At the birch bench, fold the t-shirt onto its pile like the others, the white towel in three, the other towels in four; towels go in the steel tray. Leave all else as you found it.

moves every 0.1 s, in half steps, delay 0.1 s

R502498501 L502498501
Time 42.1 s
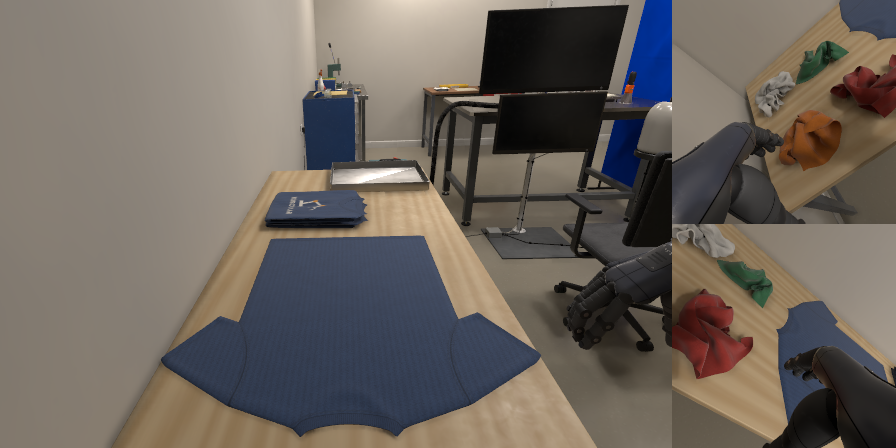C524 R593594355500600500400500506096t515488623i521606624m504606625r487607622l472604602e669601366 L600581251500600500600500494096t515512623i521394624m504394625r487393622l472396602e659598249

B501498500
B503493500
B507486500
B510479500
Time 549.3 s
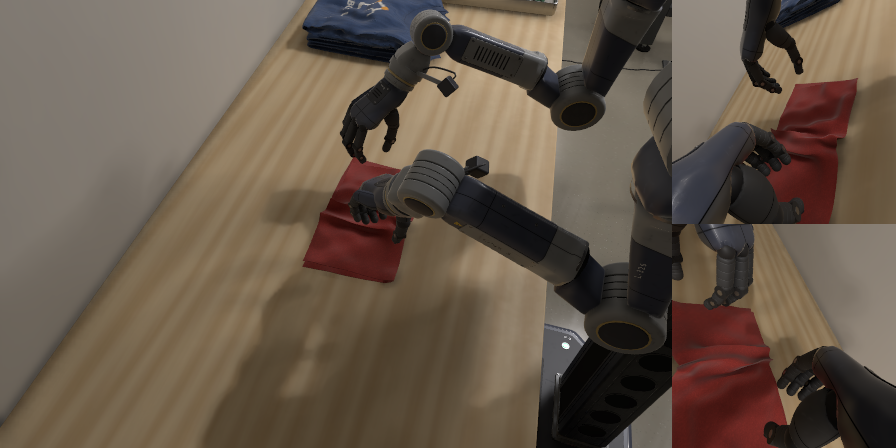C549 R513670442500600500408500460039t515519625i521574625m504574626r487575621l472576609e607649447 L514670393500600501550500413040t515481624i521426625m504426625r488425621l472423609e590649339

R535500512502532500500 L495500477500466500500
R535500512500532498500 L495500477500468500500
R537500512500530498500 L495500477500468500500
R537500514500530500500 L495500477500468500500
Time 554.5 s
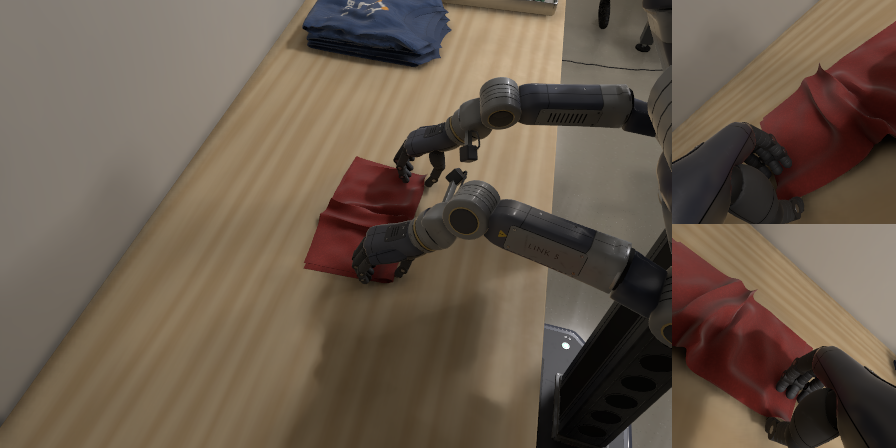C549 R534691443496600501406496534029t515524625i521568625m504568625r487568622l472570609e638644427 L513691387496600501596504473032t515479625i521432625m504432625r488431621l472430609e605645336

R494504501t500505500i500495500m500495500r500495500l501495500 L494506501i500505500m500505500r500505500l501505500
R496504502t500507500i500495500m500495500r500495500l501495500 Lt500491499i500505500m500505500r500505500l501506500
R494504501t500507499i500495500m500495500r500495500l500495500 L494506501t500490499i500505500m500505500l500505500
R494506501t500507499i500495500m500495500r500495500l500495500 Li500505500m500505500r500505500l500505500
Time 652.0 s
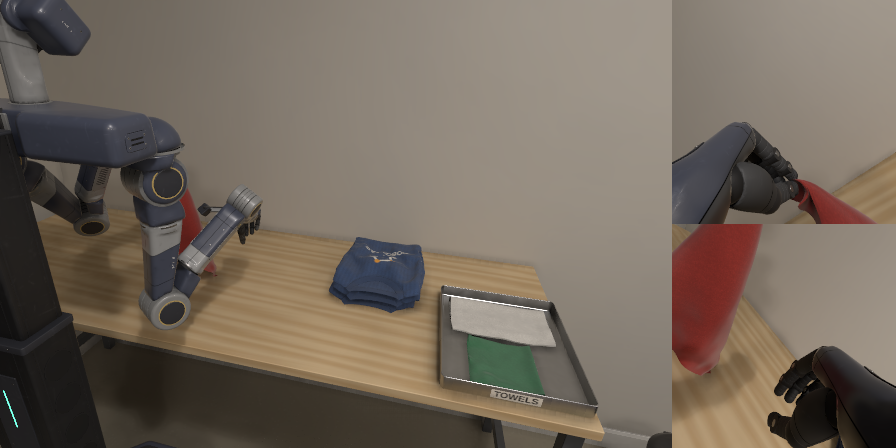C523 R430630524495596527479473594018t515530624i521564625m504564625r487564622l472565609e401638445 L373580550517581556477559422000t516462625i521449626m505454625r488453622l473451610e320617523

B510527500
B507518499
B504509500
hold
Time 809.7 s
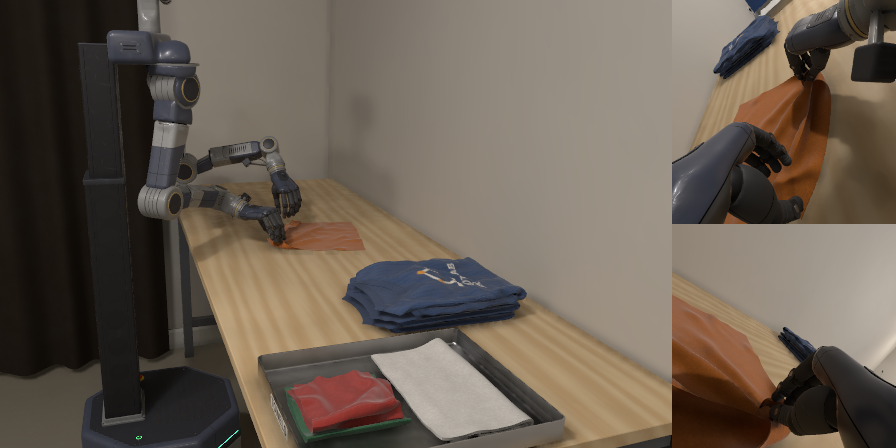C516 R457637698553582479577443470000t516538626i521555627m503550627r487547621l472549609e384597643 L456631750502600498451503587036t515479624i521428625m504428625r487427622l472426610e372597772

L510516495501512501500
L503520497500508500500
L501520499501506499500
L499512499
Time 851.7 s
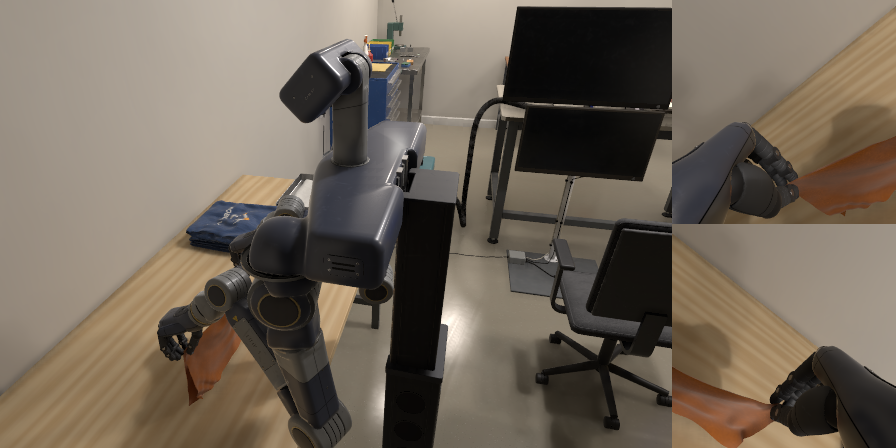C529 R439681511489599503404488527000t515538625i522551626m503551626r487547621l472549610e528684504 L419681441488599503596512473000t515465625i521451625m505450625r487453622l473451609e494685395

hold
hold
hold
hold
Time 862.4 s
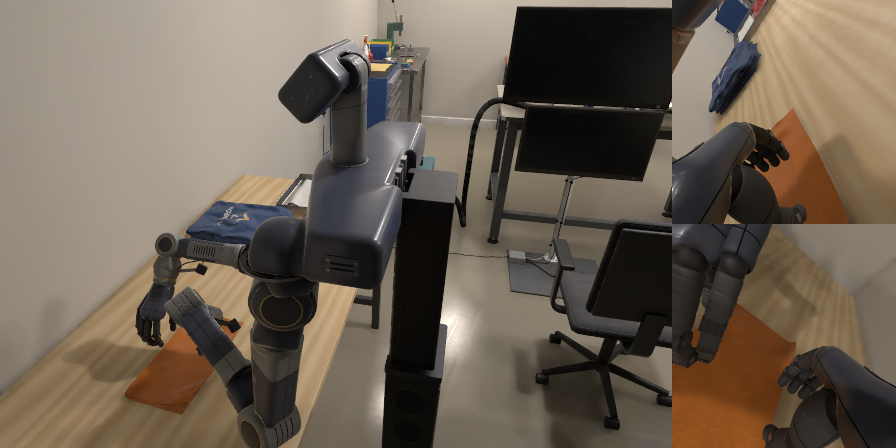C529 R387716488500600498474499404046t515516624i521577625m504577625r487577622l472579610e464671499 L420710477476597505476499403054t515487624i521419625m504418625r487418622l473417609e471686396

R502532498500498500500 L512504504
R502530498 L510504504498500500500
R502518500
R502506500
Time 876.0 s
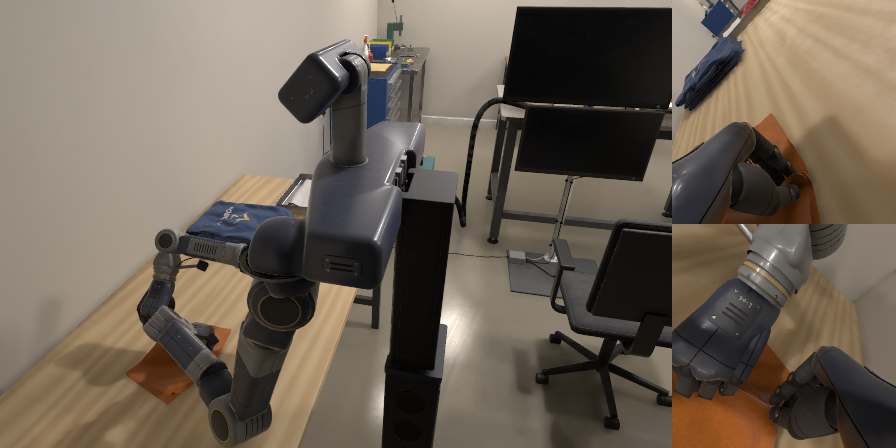C529 R388711487499600499474499403000t515537625i522550626m504548625r487547621l472549610e465671499 L414727479495600501473500404002t515466626i521448626m504449626r487452622l473450609e457682398

Lt501484495i499509497m500504498
Lt501484495
hold
hold
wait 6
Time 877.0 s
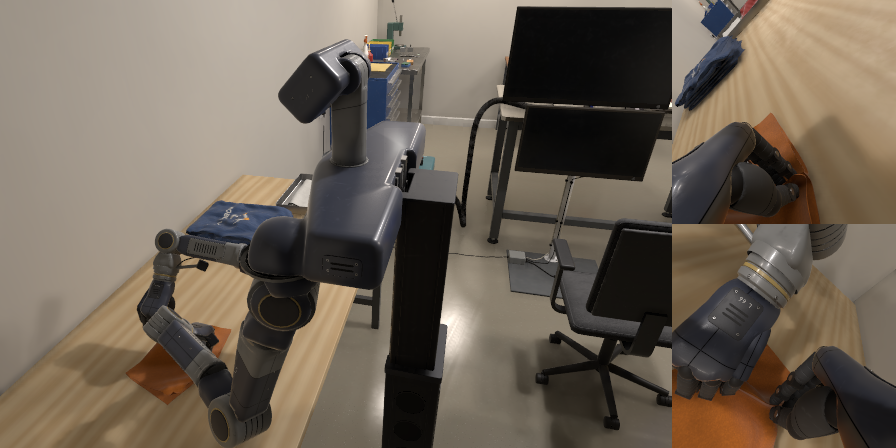C529 R388711487499600499474499403000t515537625i522550626m504548625r487547621l472549610e465671499 L414727479495600501473500404001t515465625i521449626m503449626r487451622l473451609e457682398

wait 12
L504492499
L504482499
L504476499
L504474499500500498500
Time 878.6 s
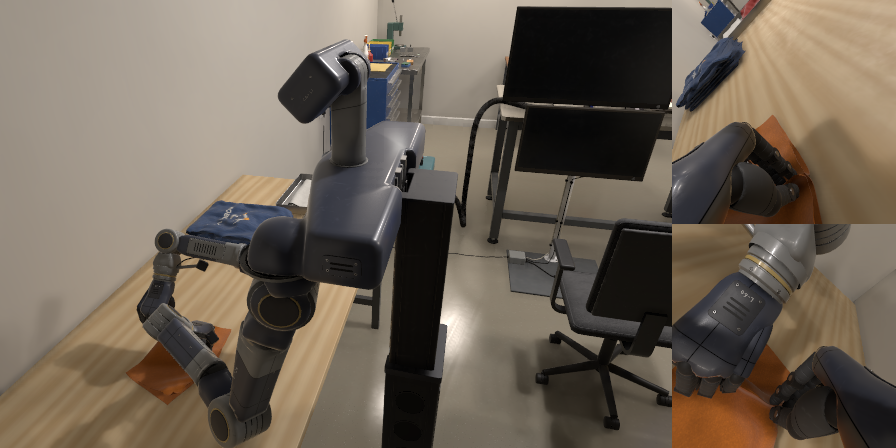C529 R388711488499600499474499403000t515537625i522550626m504548625r487547621l472549610e465671499 L414724479495600501473500404001t515465625i521449626m503449626r487451622l473451609e457682397

R502496498 L506472499
R502496498500502500500 L506470501498502498500
R502494498500504498500 L506470501498502498500
R502494498500504498500 L508470501499504496500
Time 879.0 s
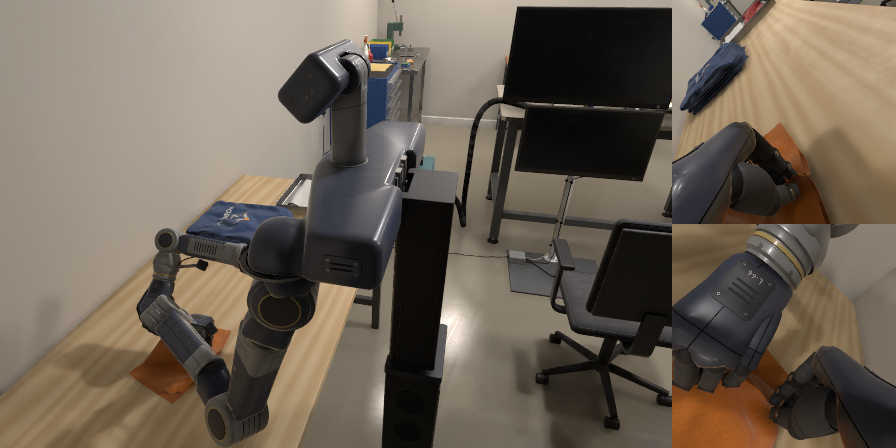C529 R388711487500600499473499404000t515537625i522550626m504548625r487547621l472549610e465671499 L415718479497600501472500404001t515465625i521449626m503449626r487451622l473451609e455681398

R500492498502504500500 L510470502
R500492498502506500500 L508468501500504498500
R502492498 L510468500500504498500
R502492498500504500500 L508470499499502496500
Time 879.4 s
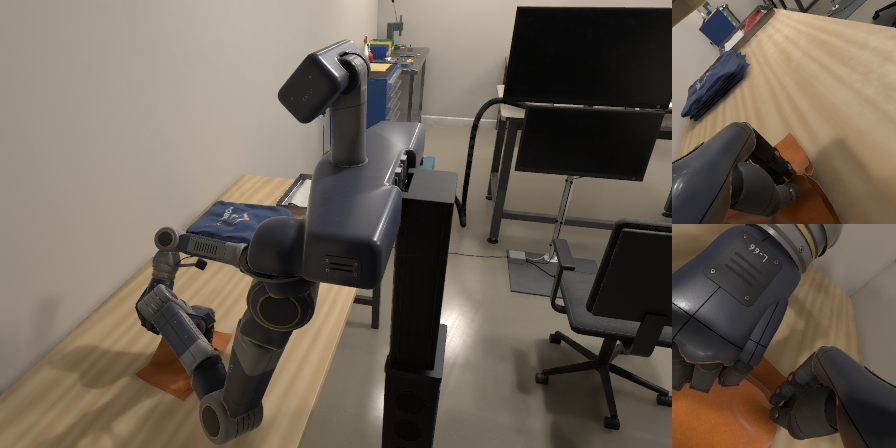C529 R388709487500600500469500405000t515537625i522550626m504548625r487547621l472549610e466672498 L417712479499600500469500405001t515465625i521449626m503449626r487452622l473451609e453680398

L506480501
hold
hold
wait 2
R502480498 L503482496
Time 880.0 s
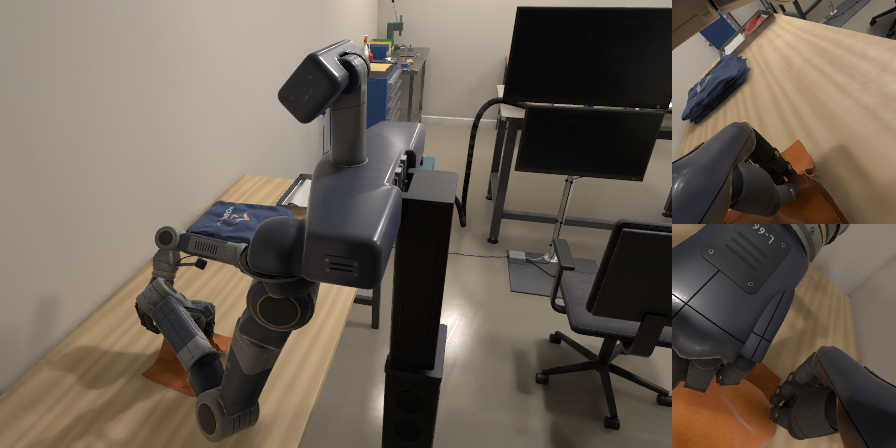C529 R388709487500600500468500405000t515537625i522550626m504548625r487547621l472549610e466672498 L417709479500600500469500405001t515465625i521449626m503449626r487452622l473451609e452680399

R503462496 L503462494
R505454495 L503454494
R505456493 L505454495
R505456493 L505454495
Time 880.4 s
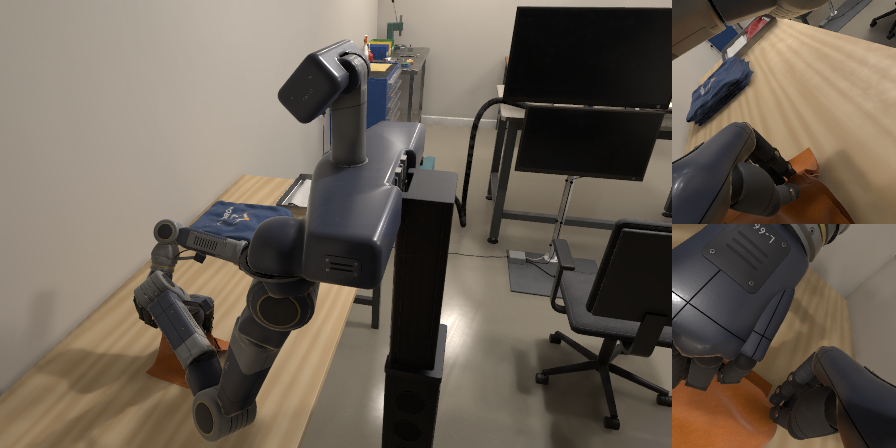C529 R388701486500600500468500405000t515537625i522550626m504548625r487547621l472549610e464671497 L417702478500600500469500405001t515465625i521449626m503449626r487452622l473451609e449679399

R505456493502498500500 L503456494
R506456491 L503456492
R506458487 L506458489
R507462481 L509460481500498502500
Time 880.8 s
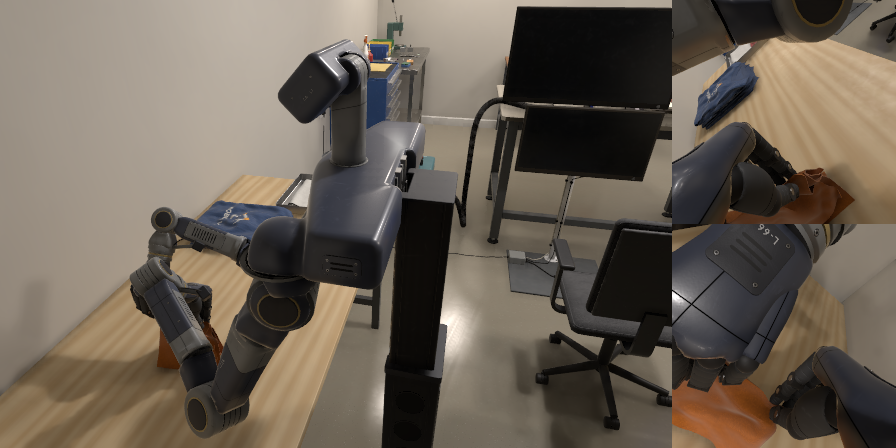C529 R389692484500600501469500405000t515537625i522550626m504548625r487547621l472549610e462669496 L418692477500600500469500405001t515465625i521449626m503449626r487452622l473451609e446677399

R510464475500498500500 L510464475
R511464469 L513466472500498500500
R514466464500496500500 L514468468
R514468464 L514468466500498500500
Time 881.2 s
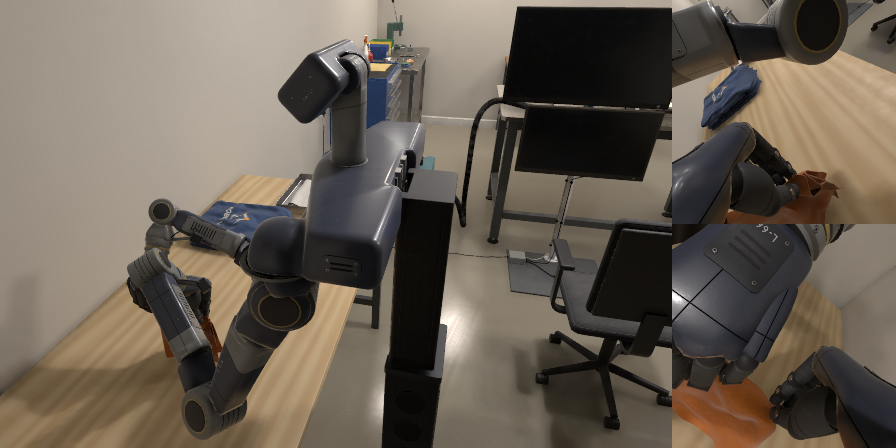C529 R391684479500600501470501405000t515537625i522550626m504548625r487547621l472549610e461668494 L420684472500600500470500405001t515465625i521449626m503449626r487452622l473451609e446677398

R512468464 L514468468500496500500
R512468465498498500500 L514468468
R514468466498496500500 L514468468498498500500e492496487
R514468466 L514468468e487492480
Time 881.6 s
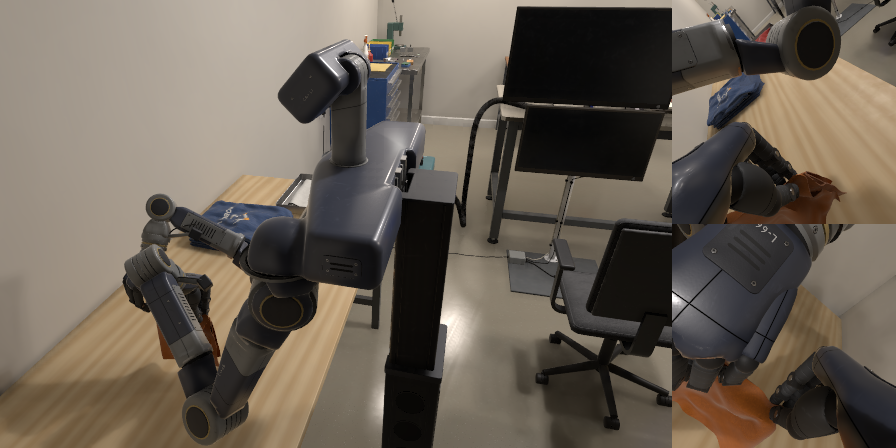C529 R393677471500600500472500404000t515537625i522550626m504548625r487547621l472549610e460667491 L423677464499600500472500404001t515465625i521449626m503449626r487452622l473451609e447677395

R512470467500498500500 L513470470500498500500e486490475
R508482479 L509482481e491492482
R505494493
hold
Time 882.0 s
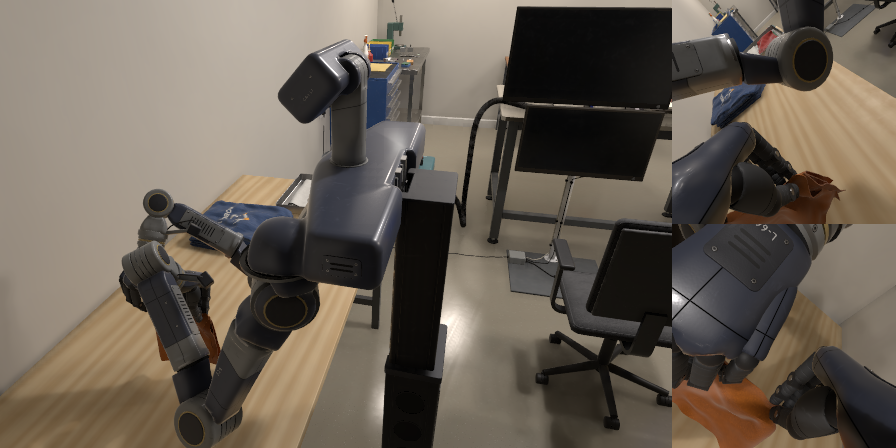C529 R395672465500600500473500404000t515537625i522550626m504548625r487547621l472549610e460666489 L425672459499600501473500404001t515465625i521449626m503449626r487452622l473451609e445676392

hold
hold
hold
L504498501
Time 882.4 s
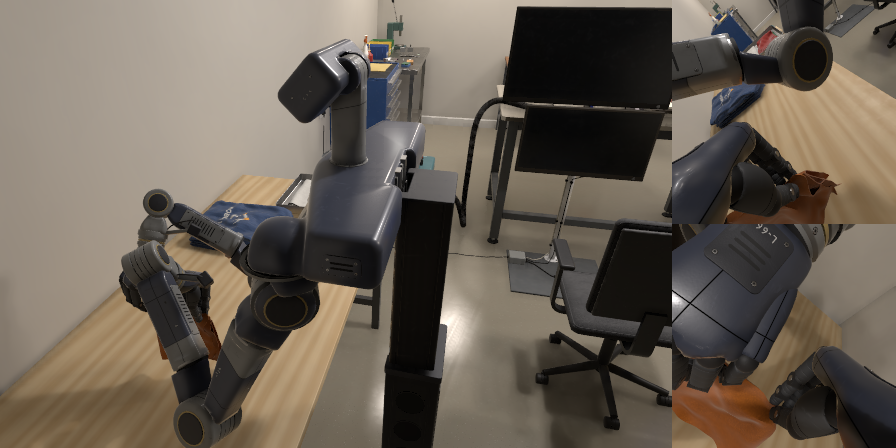C529 R395672465500600500473500404000t515537625i522550626m504548625r487547621l472549610e460666489 L424673459500600500473500404001t515465625i521449626m503449626r487452622l473451609e445676392

R502500502
hold
hold
hold
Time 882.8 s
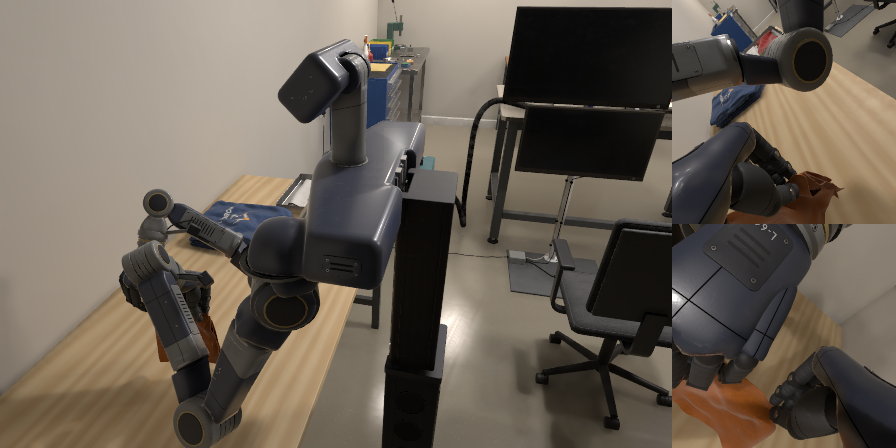C529 R395673465500600500473500404000t515537625i522550626m504548625r487547621l472549610e460666489 L425672459499600500473500404001t515465625i521449626m503449626r487452622l473451609e445676392

hold
hold
hold
hold
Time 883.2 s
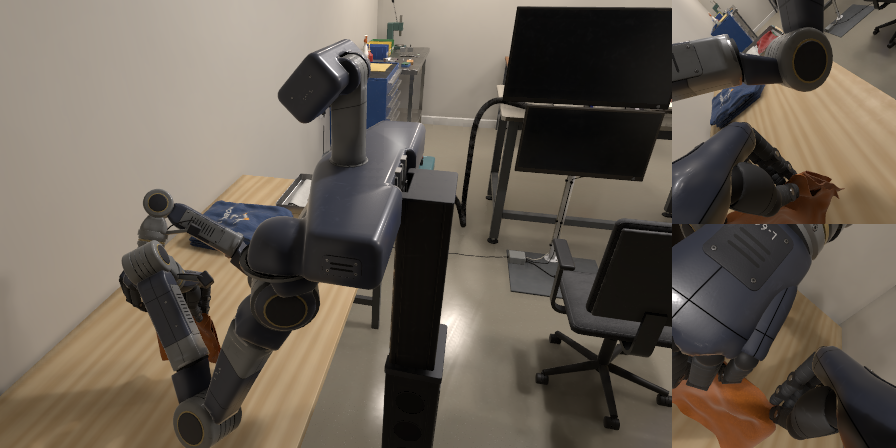C529 R395673465500600500473500404000t515537625i522550626m504548625r487547621l472549610e460666489 L425672459499600500473500404001t515465625i521449626m503449626r487452622l473451609e445676392

hold
hold
hold
hold
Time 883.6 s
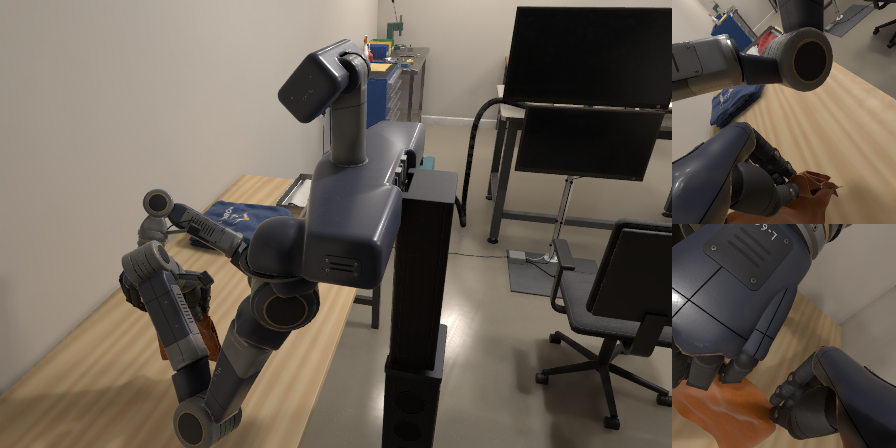C529 R395673465500600500473500404000t515537625i522550626m504548625r487547621l472549610e460666489 L425673459500600500473500404001t515465625i521449626m503449626r487452622l473451609e445676392

hold
hold
hold
hold
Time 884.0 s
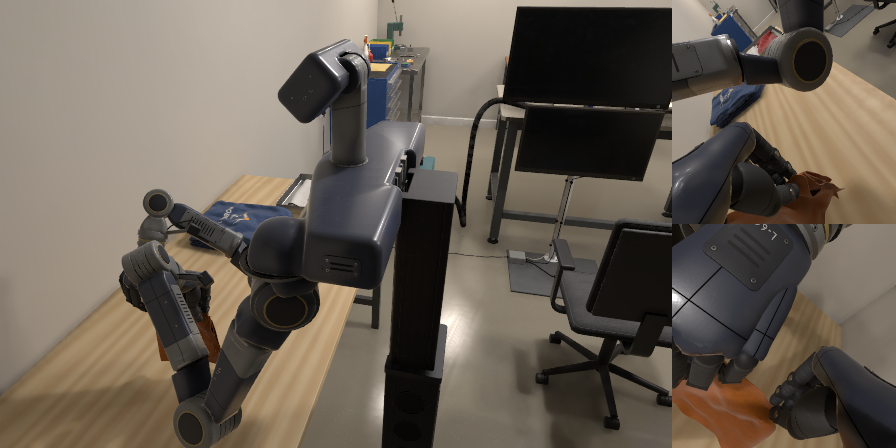C529 R395673465500600500473500404000t515537625i522550626m504548625r487547621l472549610e460666489 L425673459500600500473500404001t515465625i521449626m503449626r487452622l473451609e445676392

hold
hold
hold
hold
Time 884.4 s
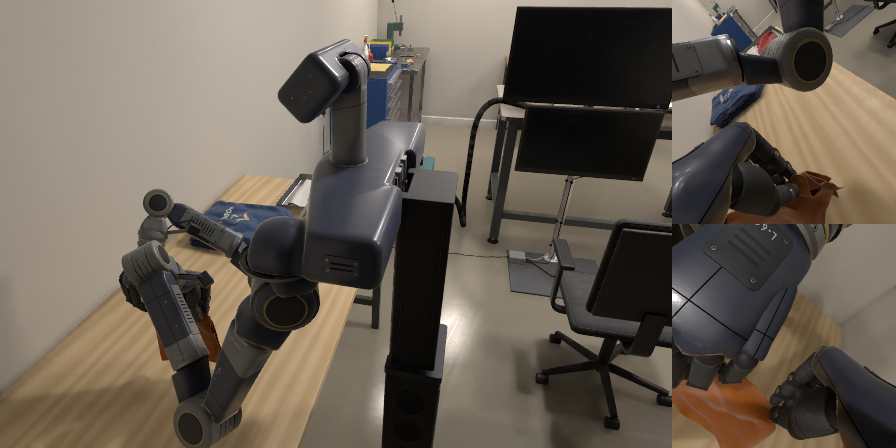C529 R395673465500600500473500404000t515537625i522550626m504548625r487547621l472549610e460666489 L425673459500600500473500404001t515465625i521449626m503449626r487452622l473451609e445676392

hold
hold
B498495500
B495487500
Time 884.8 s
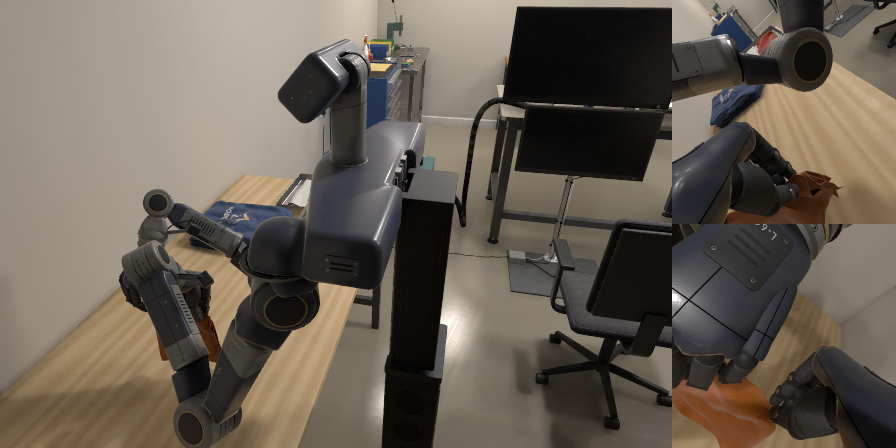C529 R395673466500600500473500404000t515537625i522550626m504548625r487547621l472549610e460666489 L425673459500600500473500404001t515465625i521449626m503449626r487452622l473451609e445676392

L505498505 B492478500
B488470500
B485462501
B482455501
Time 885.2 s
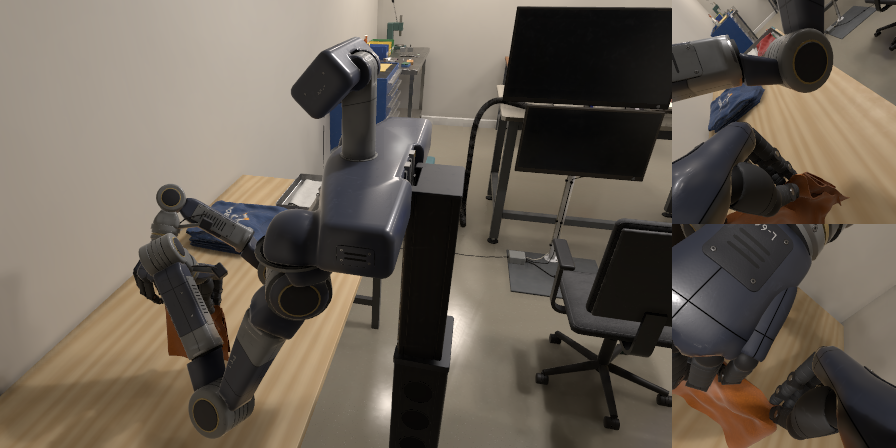C529 R403673477500600500474500404000t515537625i522550626m504548625r487547621l472549610e468666500 L433673471500600500473500404001t515465625i521449626m503449626r487452622l473451609e453676403

B480449501
B478444500
B477440501
B476438501
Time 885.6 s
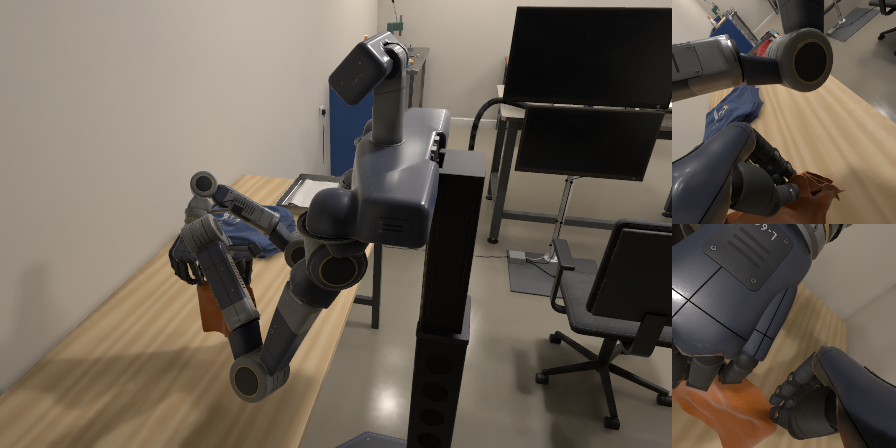C529 R419673497500600500474500404000t515537625i522550626m504548625r487547621l472549610e484666521 L448672491500600500474500404001t515465625i521449626m503449626r487452622l473451609e469676424

B475437501
B475437500
B476438501
B477441501
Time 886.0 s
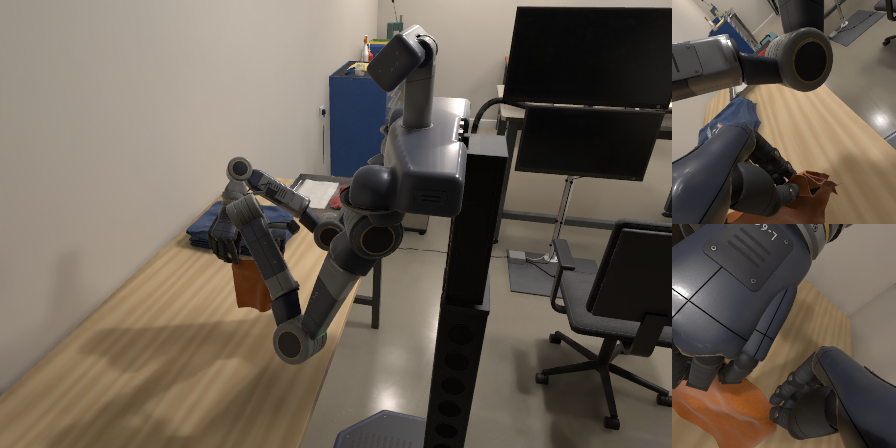C529 R437672521500600500474500403000t515537625i522550626m504548625r487547621l472549610e501666545 L466672515499600500474500403001t515465625i521449626m503449626r487452622l473451609e487676447

B479445501
B481450500
B483456500
B485463501
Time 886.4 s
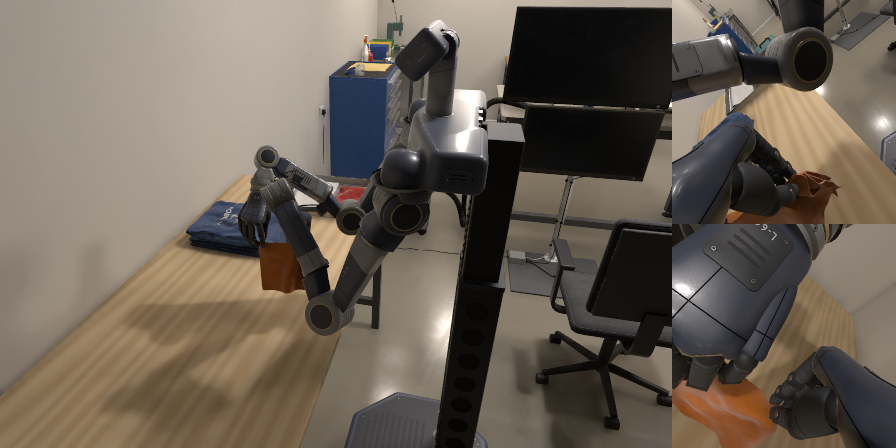C529 R451672541500600500474500403000t515537625i522550626m504548625r487547621l472549610e515666564 L480672535499600500474500403001t515465625i521449626m503449626r487452622l473451609e501676467

B488471501
B492479500
B496488500
B499495500
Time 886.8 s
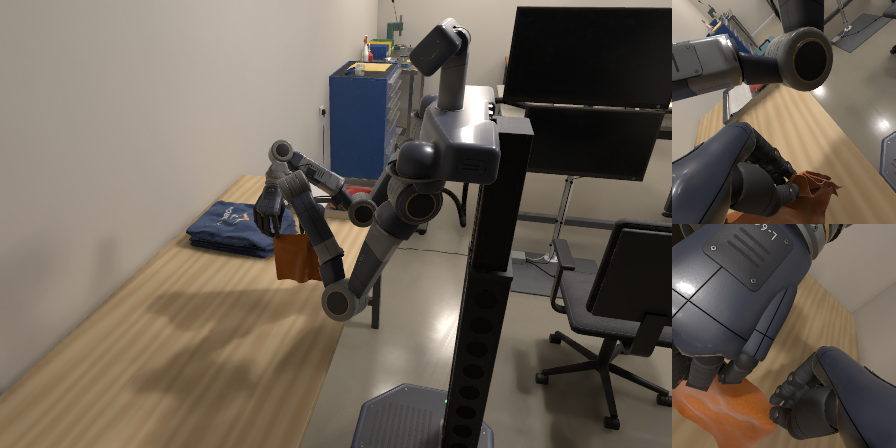C529 R457672549500600500474500403000t515537625i522550626m504548625r487547621l472549610e521666572 L487672543499600500474500403001t515465625i521449626m503449626r487452622l473451609e507676475

B500495500
B500490500
B499482500
B499475500
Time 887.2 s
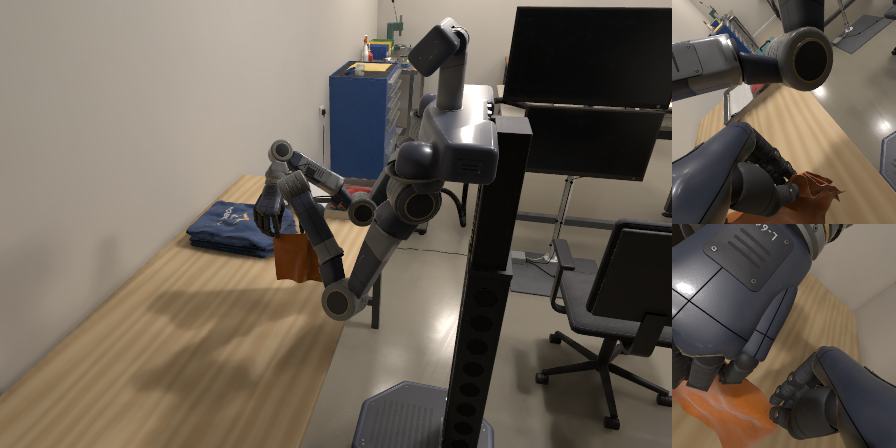C529 R457673551500600501474501403000t515537625i522550626m504548625r487547621l472549610e522666577 L487673545500600501474501403001t515465625i521449626m503449626r487452622l473451609e508676479

B499469500
B500463499
B500458499
B499453500
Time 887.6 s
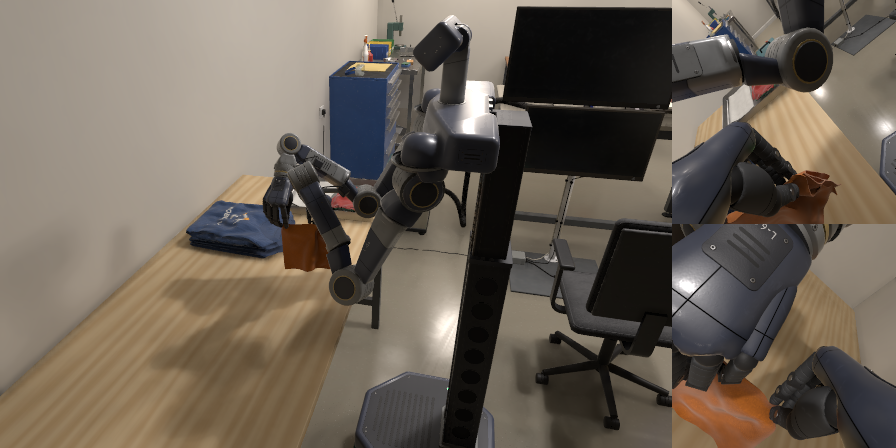C529 R462673568500600500474500403000t515537625i522550626m504548625r487547621l472549610e527666592 L492672562499600500474500403001t515465625i521449626m503449626r487452622l473451609e512676495

B499448500
B499444500
B499440499
B499437499
